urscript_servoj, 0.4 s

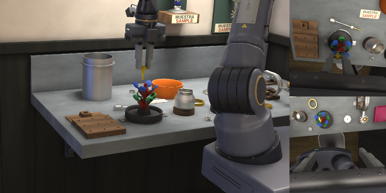R joints -35 0 3 95 -16 98 37, 307 -134 328, 0 0 -100, 0 -100 0, 110. L joints -59 54 -98 99 38 77 -42, 430 254 169, 0 1 -100, 0 -100 -1, 21. Torso joints 502. Base. Camera -792 911 499, 84 -46 -29, -46 -88 6
servoj([-0.6070, -0.0068, 0.0450, 1.6579, -0.2789, 1.7047, 0.6446]) # right
rq_move(0) # right
servoj([-1.0238, 0.9455, -1.7145, 1.7280, 0.6689, 1.3513, -0.7272]) # left
rq_move(207) # left
set_torso([0.502])
set_base([0.000, 0.000, 0.0000])

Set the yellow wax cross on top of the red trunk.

servoj([-0.6071, -0.0072, 0.0452, 1.6567, -0.2787, 1.7057, 0.6445]) # right
servoj([-1.0385, 0.9640, -1.6977, 1.7496, 0.6884, 1.3356, -0.7141]) # left
rq_move(255) # left
set_base([0.000, 0.000, 0.0001])
